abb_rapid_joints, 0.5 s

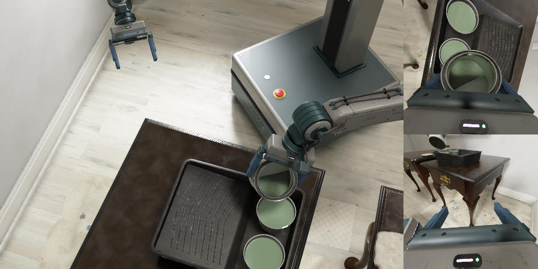R joints 29 3 49 74 -78 76, 673 -79 604, 17 92 -35, 99 -15 9, 110. L joints 1 52 102 46 -74 -115, 543 527 719, 43 3 -90, 74 -58 33, 105. Torso joints 619. Camera 922 997 1891, -20 -48 -85, -89 45 -4
T_ROB_R: MoveAbsJ [29.2,2.8,49.3,73.6,-78.1,76.5], vmax, fine, tool0;
T_ROB_R: g_MoveTo 110.0;
T_ROB_L: MoveAbsJ [1.2,51.9,102.2,46.3,-73.7,-115.1], vmax, fine, tool0;
T_ROB_L: g_MoveTo 105.4;
Set_torso [618.7];

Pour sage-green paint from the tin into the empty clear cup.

T_ROB_L: MoveAbsJ [-0.2,46.5,107.0,26.1,-75.6,-115.5], vmax, fine, tool0;
T_ROB_L: g_MoveTo 90.0;
